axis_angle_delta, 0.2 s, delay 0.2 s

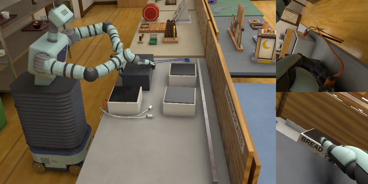R 751 35 91, 26 30 -92, 97 -7 25, 0, tips 54 81 67, 19 64 87, 4 70 93. L 571 27 48, 35 -2 -94, 5 100 0, 10, tips 16 -27 104, 20 -50 106, 6 -48 105. Base. Camera 951 -1655 934, -14 85 -51, 99 13 -6

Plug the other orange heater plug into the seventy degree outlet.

right position: 0.0 0.0 0.0; rotation: 0.08 -0.98 -0.19 0.2; thumb: 0.0 0.0 0.0; index: 0.1 0.1 0.0; middle: 0.0 0.0 0.0
left position: 0.0 0.1 -0.1; rotation: 0.47 0.40 0.79 0.2; gripper: 1.8; thumb: 0.0 0.5 0.0; index: 0.0 -0.6 0.0; middle: -0.1 -0.5 0.0
base: 0.0 0.0 0.0
